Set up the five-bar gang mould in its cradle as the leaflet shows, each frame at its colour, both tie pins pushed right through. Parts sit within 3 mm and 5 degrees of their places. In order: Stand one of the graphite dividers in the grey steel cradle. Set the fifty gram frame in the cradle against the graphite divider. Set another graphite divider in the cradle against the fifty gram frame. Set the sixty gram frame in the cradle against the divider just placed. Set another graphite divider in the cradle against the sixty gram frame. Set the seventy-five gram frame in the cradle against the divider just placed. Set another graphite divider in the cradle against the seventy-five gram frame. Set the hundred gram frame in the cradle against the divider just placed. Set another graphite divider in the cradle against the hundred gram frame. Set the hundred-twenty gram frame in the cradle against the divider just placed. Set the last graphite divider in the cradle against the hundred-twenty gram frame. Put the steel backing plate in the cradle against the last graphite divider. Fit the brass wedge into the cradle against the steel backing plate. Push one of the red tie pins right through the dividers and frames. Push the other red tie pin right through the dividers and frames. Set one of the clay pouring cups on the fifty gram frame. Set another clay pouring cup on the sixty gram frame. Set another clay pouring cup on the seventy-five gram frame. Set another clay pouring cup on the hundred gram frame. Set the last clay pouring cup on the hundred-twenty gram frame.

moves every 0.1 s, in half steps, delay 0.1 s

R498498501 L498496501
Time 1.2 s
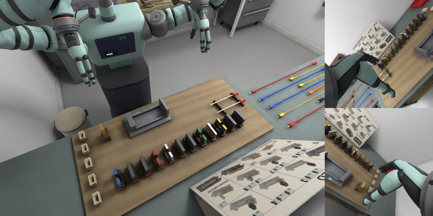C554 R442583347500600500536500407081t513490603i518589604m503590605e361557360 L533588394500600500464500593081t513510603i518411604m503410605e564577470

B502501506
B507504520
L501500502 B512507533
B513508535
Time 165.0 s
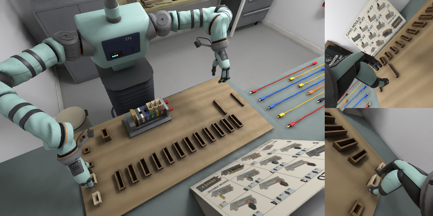C554 R436649282500600500546500411021t513516604i512563606m506536562e363589342 L558620379500600501455499589036t512484604i518437606m504436606e572594468

R498502501t501508498i502491498m500500498
Rt501513497i502487497m500500497
hold
Rt501513498i501488498m500500497
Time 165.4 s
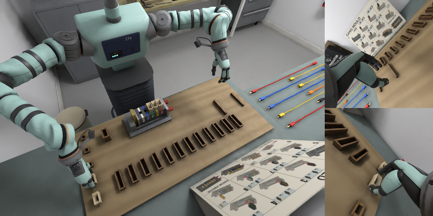C554 R436650282500600500546500411019t513517604i513561605m506536561e363590342 L558620379500600501455499589036t512484604i518437606m504436606e572594468

Rm500500497
hold
Rm500500497
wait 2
Ri501487497m500500498
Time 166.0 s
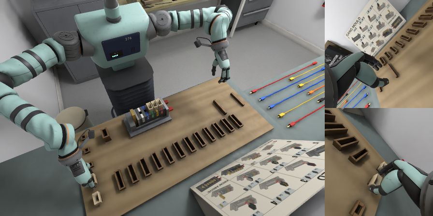C554 R436650282500600500546500411018t513518604i513561605m506536555e363590342 L558620379500600501455499589036t512484604i518437606m504436606e572594468

hold
hold
R499494503
R499480503m500501499
R499458503
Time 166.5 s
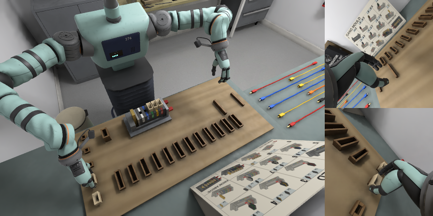C554 R436650282500600500546500411018t513518604i513561605m506536554e363590342 L558620379500600501455499589036t512484604i518437606m504436606e572594468

R505434511
R511418523
R525420546
R537434567
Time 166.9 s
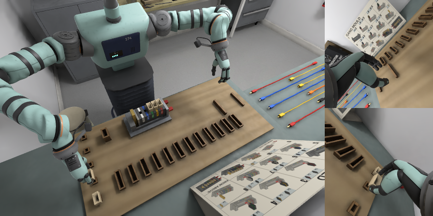C554 R438638284500600500546500411019t513518604i513561605m506537553e362584343 L558619379500600501455499589036t512484604i518437606m504436606e572594468

R546454580
R552468588500498500500
R554474592
R551476591
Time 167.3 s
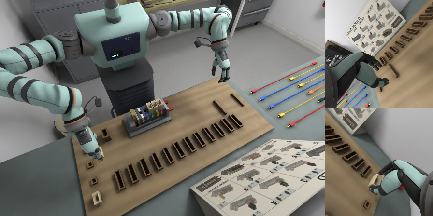C554 R447627301500600499546499411019t513518604i513561605m506537553e364578344 L558620379500600501455499589036t512484604i518437606m504436606e572594468

R551478591
R553478590
R556482588
R558486587
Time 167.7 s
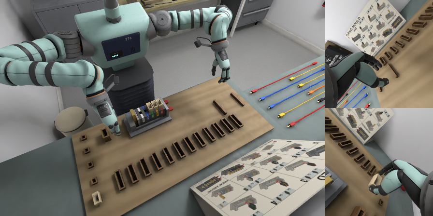C554 R459623320500600499546499411019t513518604i513561605m506537553e372574343 L558620379500600501455499589036t512484604i518437606m504436606e572594468

R560488586
R563492583
R557506575
R547520564
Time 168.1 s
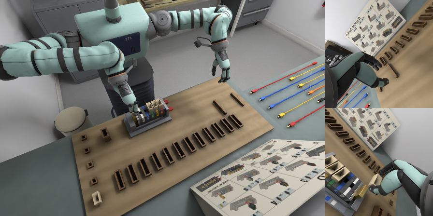C554 R473621339500600499546500411019t513518604i513561605m506537553e389569342 L558620379500600501455499589036t512484604i518437606m504436606e572594468

R528530540
R509532513
R497520504
hold
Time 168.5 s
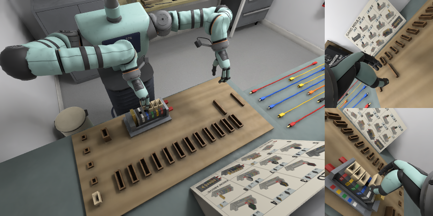C554 R480627348500600500546500411019t513518604i513561605m506537553e400570341 L558620380500600501455499589036t512484604i518437606m504436606e572594468

hold
hold
hold
hold
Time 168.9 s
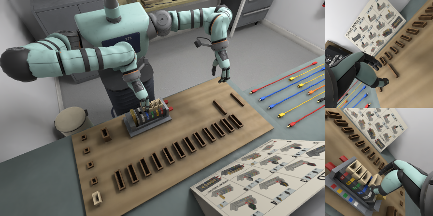C554 R480628348500600500546500411019t513518604i513561605m506537553e400571341 L558620379500600501455499589036t512484604i518437606m504436606e572594468

R495498498
hold
hold
hold
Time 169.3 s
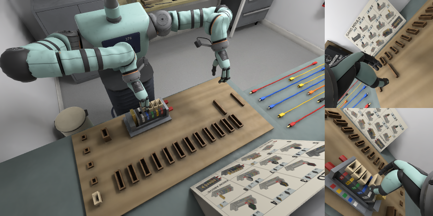C554 R479628348500600500546500411019t513518604i513561605m506537553e400571341 L558620379500600501455499589036t512484604i518437606m504436606e572594468

R501500502500502500500
R504506503
R504510503500502500500
R498512501
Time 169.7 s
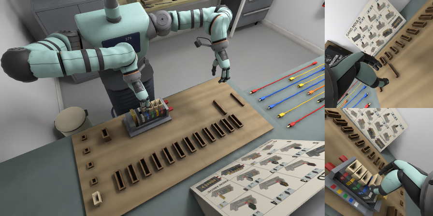C554 R480629348500600500545500411019t513518604i513561605m506537553e401571341 L558620380500600501455499589036t512484604i518437606m504436606e572594468

R496510502
R496508502
R498508501
R498506501
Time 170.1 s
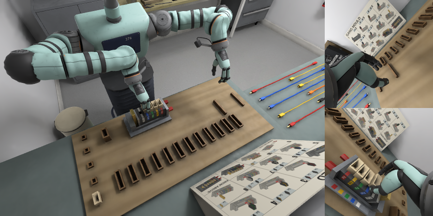C554 R480632348500600500545500411019t513518604i513561605m506537553e402573340 L558620379500600501455499589036t512484604i518437606m504436606e572594468

R496504502
R496504502
hold
hold
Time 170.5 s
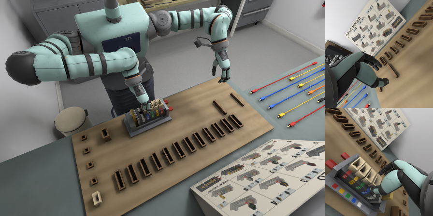C554 R480634348500600500545500411019t513518604i513561605m506537553e402573340 L558620379500600501455499589036t512484604i518437606m504436606e572594468

hold
Rt501506499i500494499
Rt500501500i500499500
R498494501t500499500i500501500
Rt500498500i501502500
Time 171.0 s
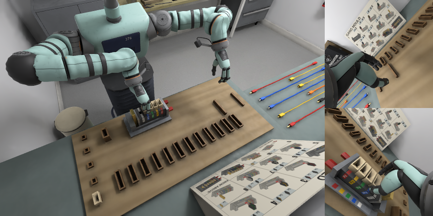C554 R480634348500600500545500411020t513517604i513562605m506537553e402574340 L558620379500600501455499589036t512484604i518437606m504436606e572594468

R496494500t500498500i500502500
R496490500t500497500i500503500
R498470501t500492500i500508500m500499503
R496454495t500492500m500500505
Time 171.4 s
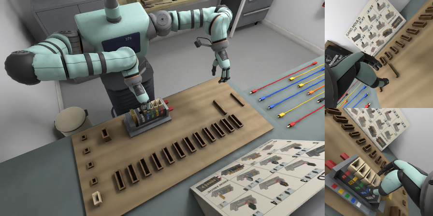C554 R480632348500600500545500411024t513514604i513565605m506537553e402573340 L558620379500600501455499589036t512484604i518437606m504436606e572594468

R482450469i500506500m500500505
R467458436m500500505
R456478415m500500505
R452500406
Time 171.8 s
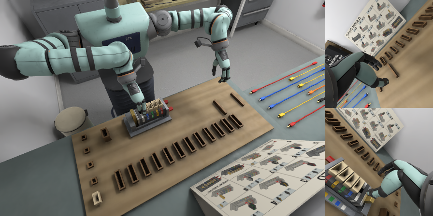C554 R476623339500600500545500411034t513507604i513572605m506537559e394569341 L558620380499600501455499589036t512484604i518437606m504436606e572594468

R452508401
R452508401
R451508404
R453508403
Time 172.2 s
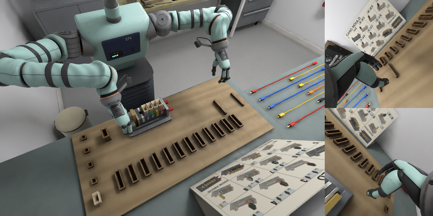C554 R467625319500600501545501411035t513507604i513572605m506537562e381574340 L558620379500600501455499589036t512484604i518437606m504436606e572594468

R453510403
R453510405
R453510403
R453510403
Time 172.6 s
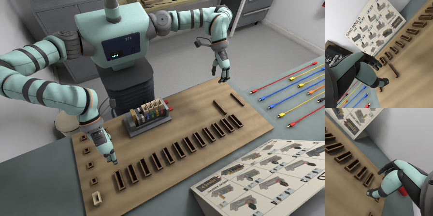C554 R456628295500600501545501411035t513507604i513572605m506537562e374579340 L558620379500600501455499589036t512484604i518437606m504436606e572594468

R453512405
R456522410
R464544426
R473562444
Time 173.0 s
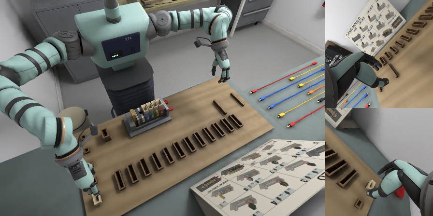C554 R446633274500600501545501411035t513507604i513572605m506537562e374584339 L558620379500600501455499589036t512484604i518437606m504436606e572594468

R485558469
R496544491
R501522502
R500504504
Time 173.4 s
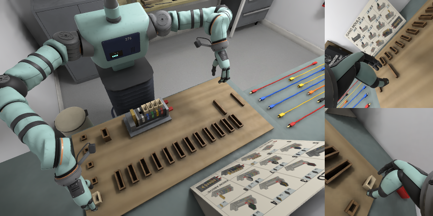C554 R443644267500600500545501411035t513507604i513572605m506537562e376591337 L558620379500600501455499589036t512484604i518437606m504436606e572594468

hold
hold
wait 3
R502496504
hold
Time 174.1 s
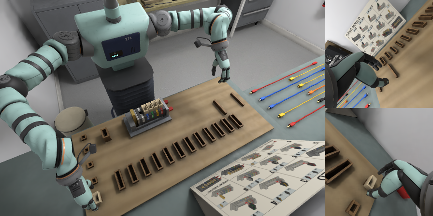C554 R443645268500600500545500411035t513507604i513572605m506537562e376592337 L558620379500600501455499589036t512484604i518437606m504436606e572594468

hold
hold
R499508503500498500500t500506500i500495500
R499520503t500512500i500489500
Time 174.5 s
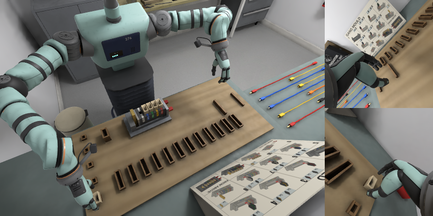C554 R444645268500600500545500411035t513507604i513572605m506537562e376592337 L558620379500600501455499589036t512484604i518437606m504436606e572594468

R499524503t500512500i500488500
R499522503t500501500i500498500
R499512503t500504499i500495499
Rt500509498i501491498m500500497
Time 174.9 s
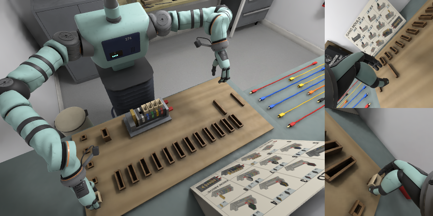C554 R444650268500600500546500411022t513515605i513563606m506537562e377594337 L558620379500600501455499589036t512484604i518437606m504436606e572594468

Rt501514497i501486497
hold
Rt501513498i501487497m500500497
hold
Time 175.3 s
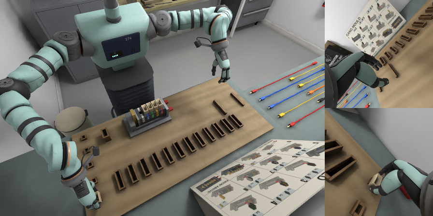C554 R444651268500600500546500411019t513518604i513561605m506537559e377595337 L558620379500600501455499589036t512484604i518437606m504436606e572594468

Rm500500497
hold
Rm500500498
hold
Rm500500498
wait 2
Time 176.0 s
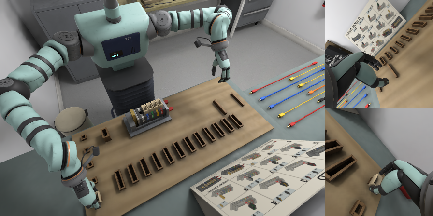C554 R444651268500600500546500411019t513518604i512561605m506537555e377595337 L558620379500600501455499589036t512484604i518437606m504436606e572594468

R499494503m500501498
R499478503
R500456504
R504430513
R510412529
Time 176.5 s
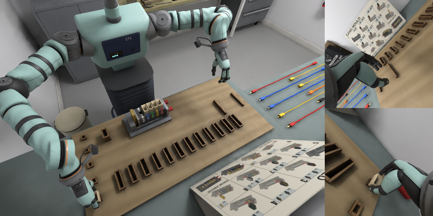C554 R444646268500600500546500411019t513518604i512561605m506538552e377592337 L558620379500600501455499589036t512484604i518437606m504436606e572594468

R518420556
R527438578500498500500
R534458592
R537472602
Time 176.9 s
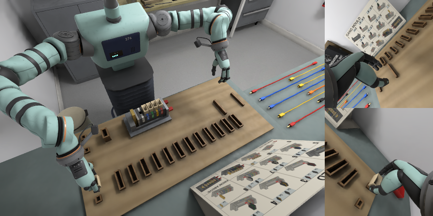C554 R448630279500600499546500411019t513518604i512561605m506538552e373583339 L558620379500600501455499589036t512484604i518437606m504436606e572594468

R537478604
R539478603
R539478603
R537478604
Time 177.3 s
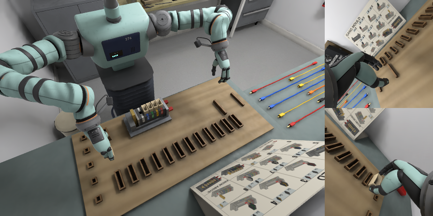C554 R456625301500600499546499411019t513518604i512561605m506538552e372577341 L558620379500600501455499589036t512484604i518437606m504436606e572594468

R537482604
R539484603
R544488603t499512497
R543492601
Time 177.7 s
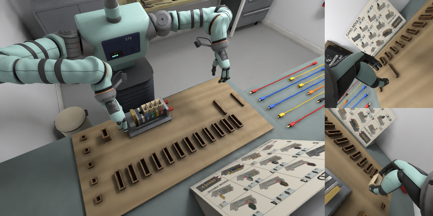C554 R465622323500600499546499411019t513518604i512561605m506538552e378572342 L558620379500600501455499589036t512484604i518437606m504436606e572594468

R539504594
R533518582
R520530550
R505532520
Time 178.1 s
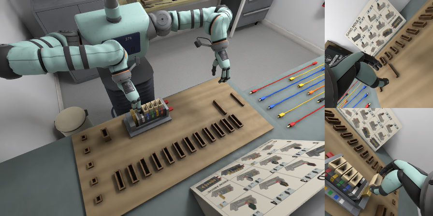C554 R474623344500600499546500411019t511518604i512561605m506538552e391569342 L558620380500600501455499589036t512484604i518437606m504436606e572594468

R497520504t502513498
hold
hold
hold
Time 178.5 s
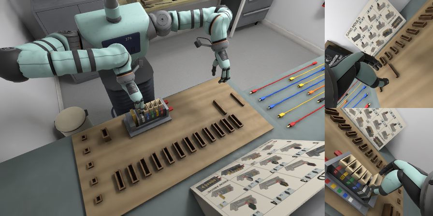C554 R475628346500600500546500411019t512518604i512561605m506538552e394571341 L558620379500600501455499589036t512484604i518437606m504436606e572594468

hold
R498498501
R497498499
R496498500
R496498500
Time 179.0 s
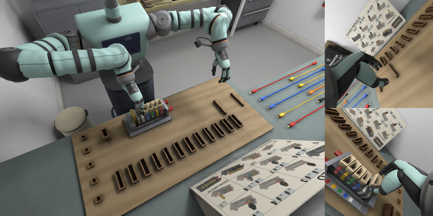C554 R475628346500600500547500411019t512518604i512561605m506538552e394571341 L558620379500600501455499589036t512484604i518437606m504436606e572594468

hold
hold
R501502502500502500500
R504508503500504500500
R504512503
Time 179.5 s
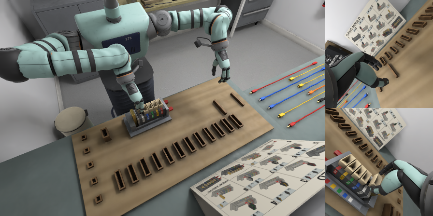C554 R475629346500600500546500411019t512518604i512561605m506538552e394571341 L558620379500600501455499589036t512484604i518437606m504436606e572594468

R501512502
R498510501
R496508500
R496508502
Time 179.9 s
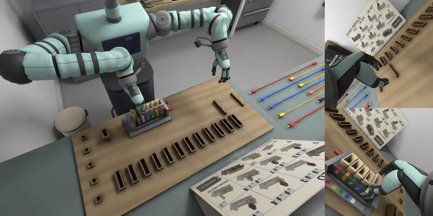C554 R476632346500600500545500411019t512518604i512561605m506538552e396572340 L558620379500600501455499589036t512484604i518437606m504436606e572594468

R496506502
R496504502
R498504501
hold
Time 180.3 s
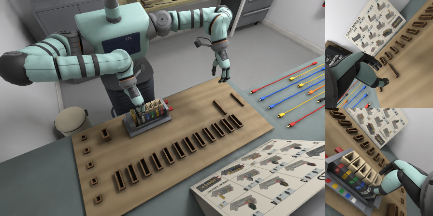C554 R475634346500600500545500411019t512518604i512561605m506538552e396573340 L558620379500600501455499589036t512484604i518437606m504436606e572594468

hold
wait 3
R496496502
hold
hold
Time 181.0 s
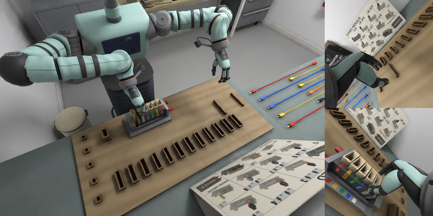C554 R475634346500600500545500411019t512518604i512561605m506538552e396574340 L558620379500600501455499589036t512484604i518437606m504436606e572594468

Rt501510498i501490499
R496494502t500503500i500497500
Rt500499500i500501500
R498494501t500498500
R498494501t500498500i500502500
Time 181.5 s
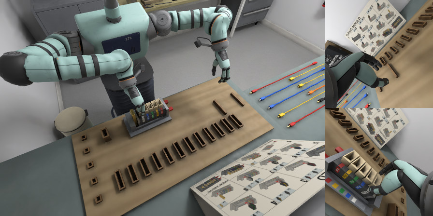C554 R475634346500600500545500411021t512516605i512563605m506538552e396573340 L558620379500600501455499589036t512484604i518437606m504436606e572594468

R498490501t500498500i500502500
R498474501t500494500i500506500m500500502
R494456501t500491500i500508500m500499505
R479436503t501492500
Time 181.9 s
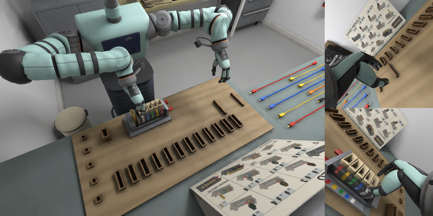C554 R475631346500600500545500411025t512514605i512565605m506538553e396572340 L558620379500600501455499589036t512484604i518437606m504436606e572594468

R464422504i501504500m500500505
R447422506t501498500m500500505
R438434506
R448452503m500499503
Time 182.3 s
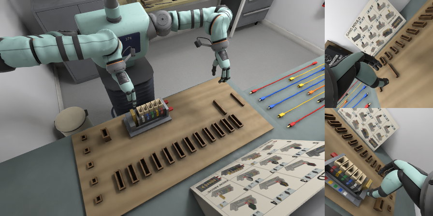C554 R469616346500600500545500411035t513507605i513572605m506537559e386564344 L558620380499600501455499589036t512484604i518437606m504436606e572594468

R463470502
R481484503
Rm500500501
R498496501500500500500
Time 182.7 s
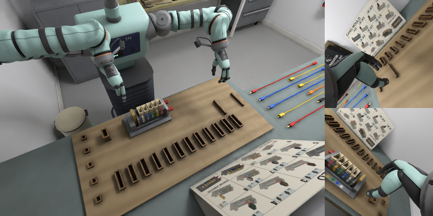C554 R460609347500600500545500411035t513506605i513572605m506536562e377562347 L558620379500600501455499589036t512484604i518437606m504436606e572594468

R498498501
hold
hold
hold
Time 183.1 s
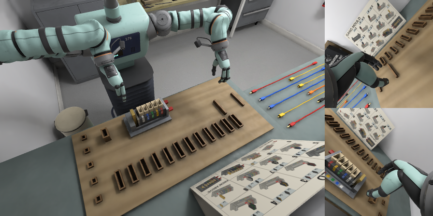C554 R460609347500600500545500411035t513506605i513572605m506537562e377562347 L558620379500600501455499589036t512484604i518437606m504436606e572594468

hold
hold
hold
hold
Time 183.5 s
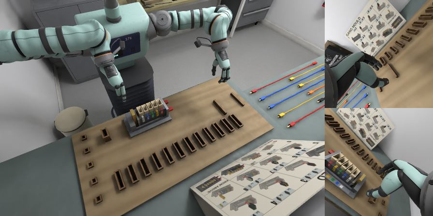C554 R461609347500600500545500411035t513506605i513572605m506537562e377562347 L558620379500600501455499589036t512484604i518437606m504436606e572594468

done
